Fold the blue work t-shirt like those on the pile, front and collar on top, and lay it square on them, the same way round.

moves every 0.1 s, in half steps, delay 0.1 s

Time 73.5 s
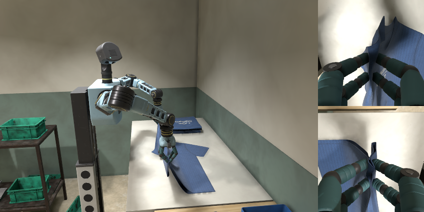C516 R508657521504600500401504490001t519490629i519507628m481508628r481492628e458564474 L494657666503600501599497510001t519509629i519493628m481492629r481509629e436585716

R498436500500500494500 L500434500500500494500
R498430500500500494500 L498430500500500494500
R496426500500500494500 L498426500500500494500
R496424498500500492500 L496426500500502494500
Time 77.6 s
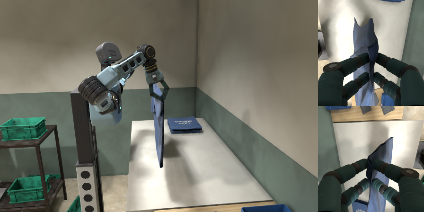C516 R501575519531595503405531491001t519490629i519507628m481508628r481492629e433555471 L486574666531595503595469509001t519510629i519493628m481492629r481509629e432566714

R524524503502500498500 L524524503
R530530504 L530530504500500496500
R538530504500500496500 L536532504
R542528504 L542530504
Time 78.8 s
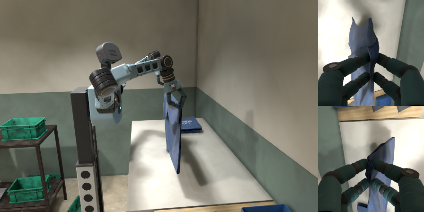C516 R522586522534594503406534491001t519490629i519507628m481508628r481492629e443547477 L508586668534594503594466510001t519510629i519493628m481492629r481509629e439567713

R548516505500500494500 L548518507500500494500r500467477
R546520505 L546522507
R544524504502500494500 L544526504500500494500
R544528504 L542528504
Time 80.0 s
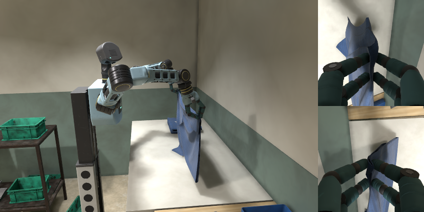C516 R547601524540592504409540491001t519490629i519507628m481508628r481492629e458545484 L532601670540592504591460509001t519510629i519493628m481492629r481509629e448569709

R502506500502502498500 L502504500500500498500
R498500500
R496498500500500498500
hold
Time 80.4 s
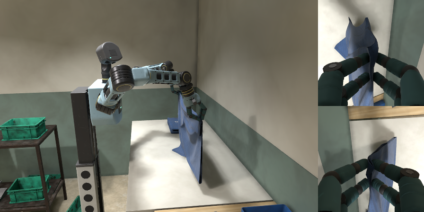C516 R548603524540591504409540492001t519490629i519507628m481508628r481492629e459546484 L534603670541591504591459509001t519510629i519493628m481492629r481509629e449570709

hold
hold
hold
hold
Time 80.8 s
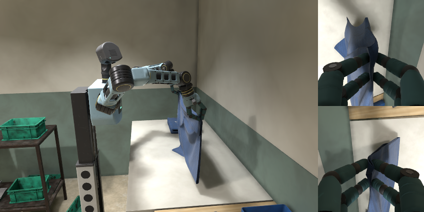C516 R548603524541591504409541491001t519490629i519507628m481508628r481492629e459546484 L534603670541591504591459509001t519510629i519493628m481492629r481509629e449570709

hold
hold
hold
hold
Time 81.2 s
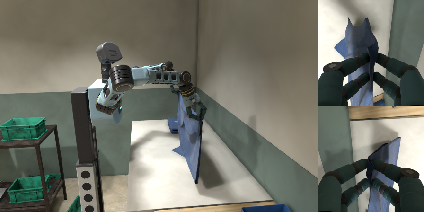C516 R548603524541591504409541491001t519490629i519507628m481508628r481492629e459546484 L534603670541591504591459509001t519510629i519493628m481492629r481509629e449570709

hold
hold
hold
hold
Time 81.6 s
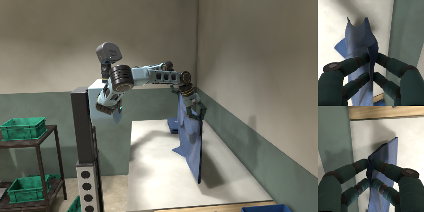C516 R548603524541591504409541491001t519490629i519507628m481508628r481492629e459546484 L534603670541591504591459509001t519510629i519493628m481492629r481509629e449570709

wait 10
R500500498 L500500500
R504502500 L502504500
R510508501500500498500 L510508501500500498500
R518512501 L516512503
R526518501500500496500 L526516503500500496500
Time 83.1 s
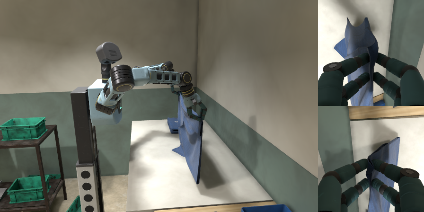C516 R549604524541591504409541491001t519490629i519507628m481508628r481492629e460546485 L535604670541591504591459509001t519510629i519493628m481492629r481509629e449570709

R532522504500500494500 L532522504500500494500
R538528504500500494500 L538528504500500492500
R540530504500500492500 L540530504500500492500
R542530504500500492500 L542532506500500492500
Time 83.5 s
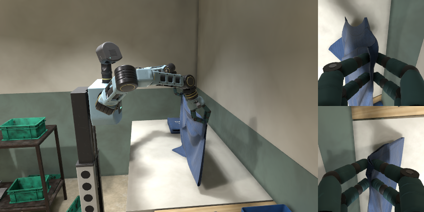C516 R555608525543590504410543491001t519490629i519507628m481508628r481492629e464546487 L540608671543590504590457509001t519510629i519493628m481492629r481509629e452571708

R542532504502500492500 L540532506500500494500
R540534502502500492500 L540534506502500492500
R540534502500500492500 L540534504
R538534504500500492500 L540536502502500492500
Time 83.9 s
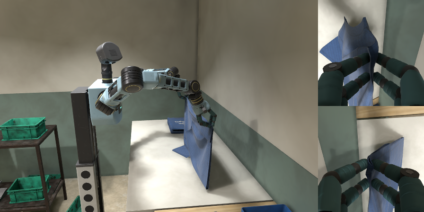C516 R563614526546589505412546491001t519490629i519507628m481508628r481492629e469548490 L548614672546589504588454509001t519510629i519493628m481492629r481509629e455573706

R540534504 L538536504500500492500
R540536504500500494500 L538536504500500492500
R538536504500500492500 L538536506500500492500
R538538504 L538536504e525510481
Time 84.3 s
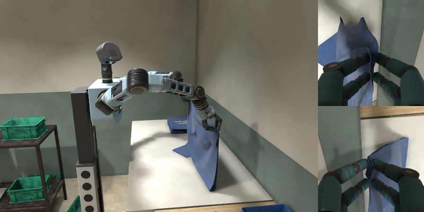C516 R570620526549587505413549491001t519490629i519507628m481508628r481491629e475551494 L556620673550587505586450509001t519510629i519493628m481492629r481509629e459576704

R536538504500500492500 L538536504500500494500e527512480
R536538504 L538538504500500494500e525512479
R536538504502500492500 L536540504500500492500
R536538504 L536538504500500492500
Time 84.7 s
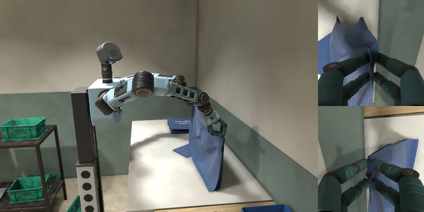C516 R578627527552585505415552491001t519490629i519507628m481508628r481491629e481555498 L563627673552585505585448509001t519510629i519493628m481492629r481509629e463578701

R536540504500502492500 L534540504502500492500
R536540504 L536540504
R534542504500500492500 L534542504502500494500
R528536504e525546515 L532538504500500494500
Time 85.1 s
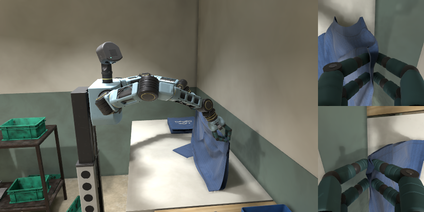C516 R584633528555584506417555492001t519490629i519507628m481508628r481491629e486561502 L569634674555583505583445508001t519510629i519493628m481493629r481509630e467581697

R516524501 L528534502500500494500
L516522501
R498500498
hold
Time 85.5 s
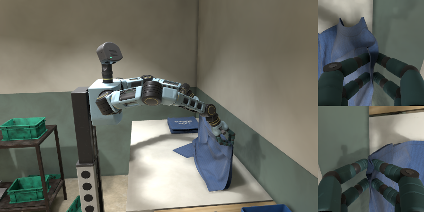C516 R589639528556582506418557492001t519490629i519507628m481508628r481491629e489566504 L576641675557582505582443508001t519510629i519493628m481493629r481509630e471585693

L496498500500500498500
hold
hold
hold
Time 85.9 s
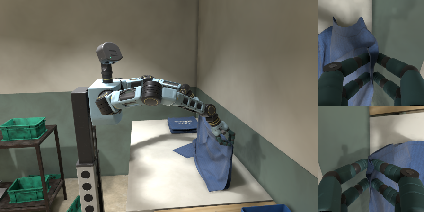C516 R589639528557582506418557492001t519490629i519507628m481508628r481491629e489566503 L576641675558581506581442508001t519510629i519493628m481493629r481509630e471585693

hold
hold
hold
hold
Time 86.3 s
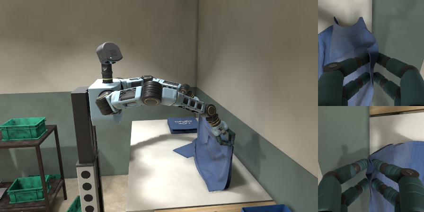C516 R589639528557582506418557492001t519490629i519507628m481508628r481491629e489566504 L576641675558581506581442508001t519510629i519493628m481493629r481509630e471585693

hold
hold
hold
hold
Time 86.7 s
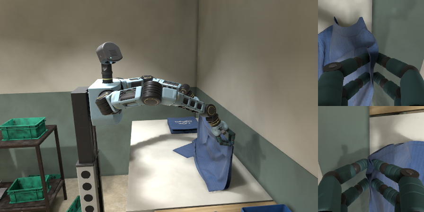C516 R589639528557582506418557492001t519490629i519507628m481508628r481491629e489566504 L576641675558581506581442508001t519510629i519493628m481493629r481509630e471585693

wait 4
L496496500
Re502510502 Le504504494
R496496500e500514502 Le504510496
Re498520500 Le502516496
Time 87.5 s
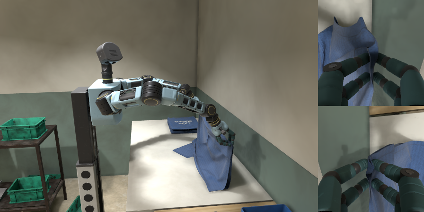C516 R589639528557582506418557492001t519490629i519507628m481508628r481491629e489566503 L576641675558581506581442508001t519510629i519493628m481493629r481509630e471585693

Re496524500 Le502520496
Re496528500 Le502524496
Re496532500 L498496500e502528496
Re496534500 Le502530496
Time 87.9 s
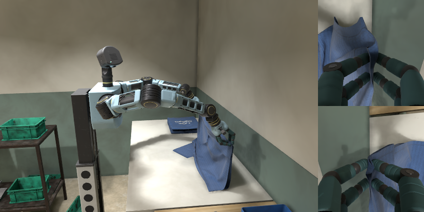C516 R589639528557582506418557492001t519490629i519507628m481508628r481491629e488569503 L576641675558581506581442508001t519510629i519493628m481493629r481509630e471588694

Re496534502 Le502532494
Re496536502 L496498500e502532494
Re496536504 Le502532494
Re496538504 Le502534492
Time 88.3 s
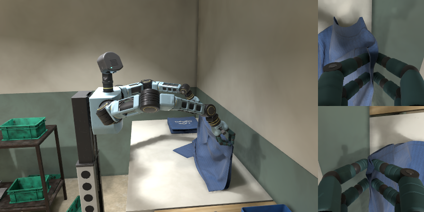C516 R589639528557582506418557492001t519490629i519507628m481508628r481491629e486575502 L576641675558581505581442508001t519510629i519493628m481493629r481509630e470593694

Re496540504 Le504534492
Re498540504 Le505534490
Re498540506 Le505532490
Re498538506 Le505532490
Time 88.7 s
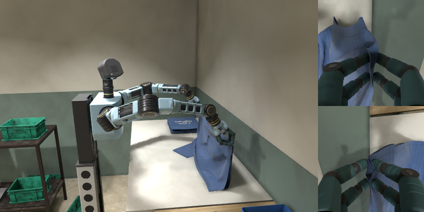C516 R589639528557582506418557492001t519490629i519507628m481508628r481491629e485581502 L576641675558581505581442508001t519510629i519493628m481493629r481509630e470598693

Re500534506 L496500500e505528490
R498498500e502528506 Le505522490
R496500500e502522506 Le504518492
Re502516506
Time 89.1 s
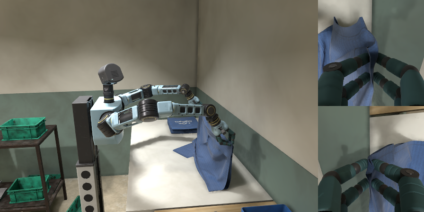C516 R589639528557582506418557492001t519490629i519507628m481508628r481491629e484586503 L576641675558581505581442508001t519510629i519493628m481493629r481509630e470603693

R496500500
hold
hold
hold
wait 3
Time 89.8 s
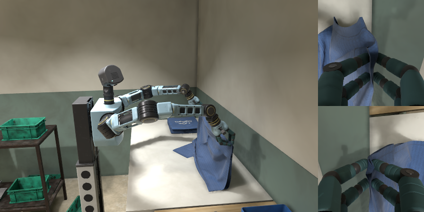C516 R589639528557582506418557492001t519490629i519507628m481508628r481491629e484588503 L576641675558581506581442508001t519510629i519493628m481493629r481509630e470605692

R496502500500502498500 L496502500
R496506500 L496506500500500502500
R496510500 L494510500
R496514500 L492514500
R496520500 L490520499
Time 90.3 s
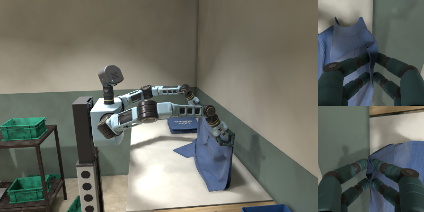C516 R589640528557582506419558492001t519490629i519507628m481508628r481491629e484588503 L576642675557582506581442508001t519510629i519493628m481493629r481509630e470605692

R494526500 L486524499
R490532499 L484528499
R488536499 L480532499
R486540499 L476536497
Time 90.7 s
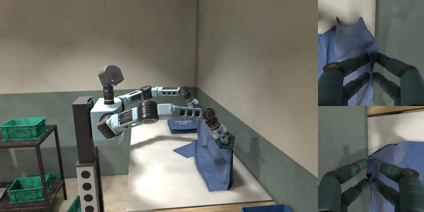C516 R589645528557582506419558492001t519490629i519507628m481508628r481491629e484589502 L574646675557582506581443508001t519510629i519493628m481493629r481509630e469606694

R482542499 L472538496
R476542497 L468540496
R470540496 L464540496
R466538496 L462538496
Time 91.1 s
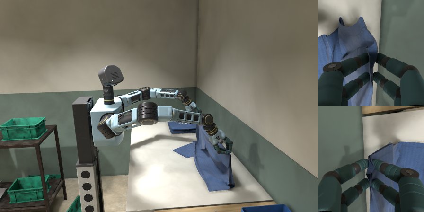C516 R586652528558582506419558492001t519490629i519507628m481508628r481491629e483589501 L570653674557582506581442508001t519510629i519493628m481493629r481509630e466609698

R462536498 L460536496
R458536496e487500481 L458534496
R454536495e485500479 L456534498500500498500
R452536495500500498500 L456534496
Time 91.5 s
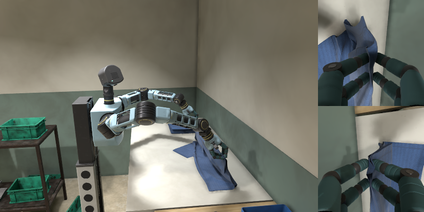C516 R580659528558581506419558492001t519490629i519507628m481508628r481491629e481588498 L564660673557582506581442508001t519510629i519493628m481493629r481509630e462611702

R450534495e483502477 L456534496
R450534495e484508471 L456534496
R450534495e485510473 L456534496
R452534495 L456534496
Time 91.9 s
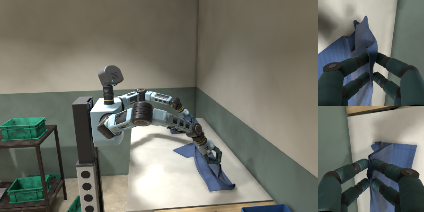C516 R573665527559581506419559492001t519490629i519507628m481508628r481491629e477588493 L558665673558581506581441508001t519510629i519493628m481493629r481509630e457613706

R454534493 L456536496
R456534496500500498500 L456536496500500498500
R456536496 L458536496
R456536496 L458536496
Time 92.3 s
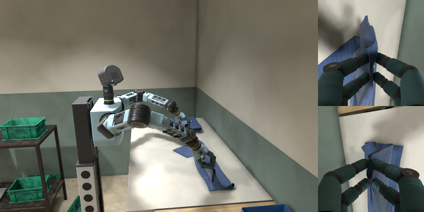C516 R565671526559581506420559492001t519490629i519507628m481508628r481491629e475589489 L550671672558581506581441508001t519510629i519493628m481493629r481509630e453615709

R458538496 L460536496
R458538496500500498500 L460534496500500498500
R458538496e493518484 L460534496
R458536496e491520481 L458536496
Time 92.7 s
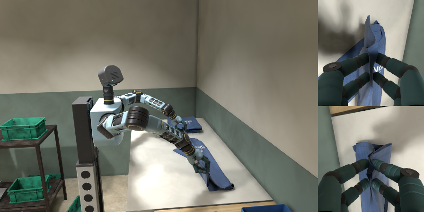C516 R558678525560580505420560493001t519490629i519507628m481508628r481491629e473591486 L543679671559580506580440508001t519510629i519493628m481493629r481509630e449618711

R458534496500500498500e489522479 L458536496500502498500
R458536496e489528477 L458536496
R460536496500500498500e487532475 L460534496500500498500
R458536496500500498500e485532475 L460534496
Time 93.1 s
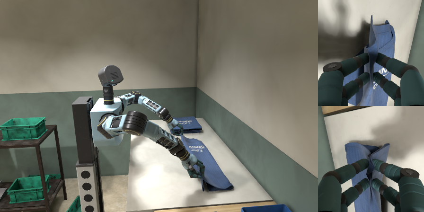C516 R551685525561579505421561492001t519490629i519507628m481508628r481491629e470595482 L536685671560580506579439508001t519510629i519493628m481493629r481509630e444620713

R458536496e485530477 L460536496500500498500
R458536494 L458536496
R458534496 L458534496e486502505
R460532496 L460532496e488504503
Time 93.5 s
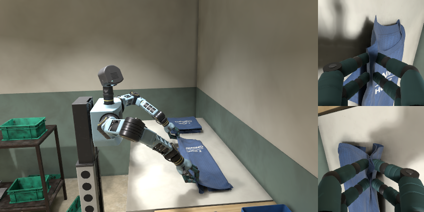C516 R544691524561579506422562492001t519490629i519507628m481508628r481491629e468601478 L529691670561579506578439508001t519510629i519493628m481493629r481510630e441622714

R464530496 L464528496
R468526496 L468526498
R472520496502500498500 L474520499
R478516497 L478516499
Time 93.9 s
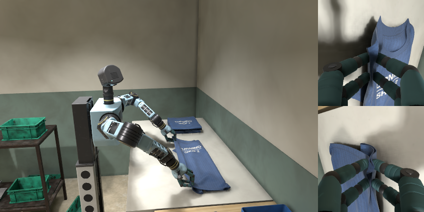C516 R537697523561579506422562492001t519490629i519507628m481508628r481491629e465605475 L523697669561579506578438508001t519510629i519493628m481493629r481510630e438623715

R482514499 L482512497
R486510499500500500500 L486510497
R490506499 L490508499
R494502500
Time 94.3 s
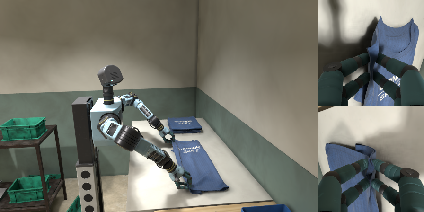C516 R534700523562578506422562493001t519490629i519507628m481508628r481491629e463608473 L520700669561579506578439508001t519510629i519493628m481493629r481509630e437624715

hold
L496498500
hold
hold
R496498498 L496500500
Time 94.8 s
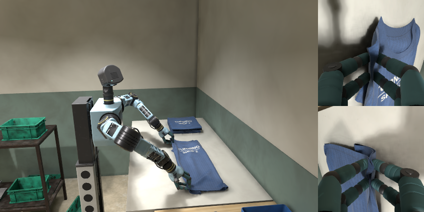C516 R534700523562579506422562493001t519490629i519507628m481508628r481491629e463608473 L519700669561579506579439508001t519510629i519493628m481493629r481509630e437624715

R492500498 L494500500502500498500
R488502497 L488502499
R484502497500498498500 L484504499
R482502497 L482504499500500496500
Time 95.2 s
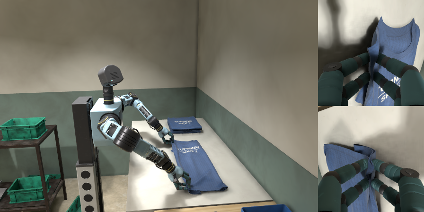C516 R533701523562578506422562493001t519490629i519507628m481508628r481491629e463609473 L518700669562579506578438507001t519510629i519493628m481493629r481510630e436624716

R480502497500500498500 L482504499
R482502499500500496500 L482504499
R482502499 L484504499500500498500
R482502499 L484502497
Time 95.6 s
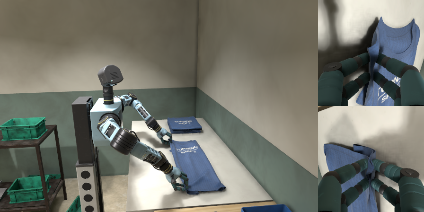C516 R530701522563577506423563492001t519490629i519507628m481508628r481491629e460610471 L515701669563577506577437507001t519510629i519493628m481493629r481510630e435625716

R482502497500500498500 L482502497500500498500
R484502497 L484500499
L488500499500500498500
R492500500 L494500500
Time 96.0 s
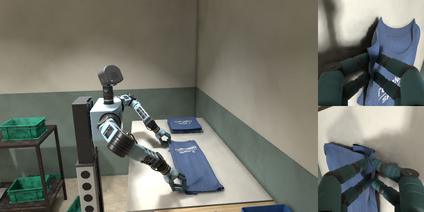C516 R527702522564577506424564492001t519490629i519507628m481507628r481491629e457612469 L513702668564577506577436507001t519510629i519493628m481493629r481510630e433625716

hold
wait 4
Ri500471480m500470479 L496498500
R496498500500502498500t500515492i500478487m500477486r500524485 Lt500484492i500523486m500524485r500474484
R494496500t500501499i500497498m500496498r500505497 L496496500t500499499i500504498m500504497r500493496
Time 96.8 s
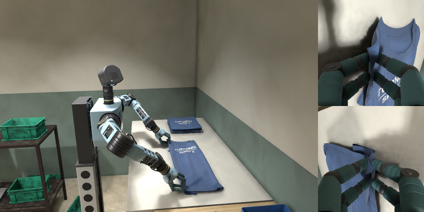C516 R527702522564577506424564492001t519490629i519507628m481508628r481491629e456613469 L512702668564577506576436507001t519510629i519493628m481493629r481510630e432625716

Rt500491502i500511503m500510502r500491502 L496496500t500508502i500490503m500491502r500507501
R494496500t500486502i500518503m500517503r500485502 L494496500t500514502i500482503m500483503r500515502
Rt500485502i500520503m500518502r500483502 Lt500515502i500480503m500481503r500517502
R496496500t500493501i500511501m500510501r500490501 L494498500t500508501i500489501m500489501r500510501
